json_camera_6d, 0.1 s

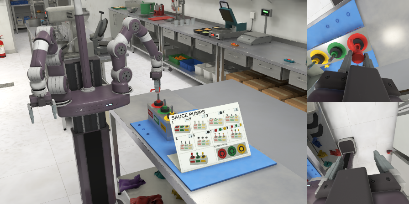R -529 78 1683, 4 93 37, -92 18 -35, 94. L 29 -88 2293, 5 93 37, 21 -38 90, 36. Base. Camera 1023, -4 -93 -37
{"right": {"position": [-0.529, 0.078, 1.683], "rotation": [0.397, 0.328, -0.857, -0.917, 0.185, -0.354], "gripper": 0.094}, "left": {"position": [0.029, -0.088, 2.293], "rotation": [-0.977, -0.035, 0.208, 0.206, -0.376, 0.903], "gripper": 0.036}, "base": [0.000, 0.000, 0.000]}

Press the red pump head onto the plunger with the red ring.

{"right": {"position": [-0.529, 0.078, 1.683], "rotation": [0.397, 0.328, -0.857, -0.917, 0.185, -0.354], "gripper": 0.094}, "left": {"position": [0.029, -0.088, 2.293], "rotation": [-0.977, -0.036, 0.210, 0.208, -0.376, 0.903], "gripper": 0.026}, "base": [0.000, 0.000, 0.000]}
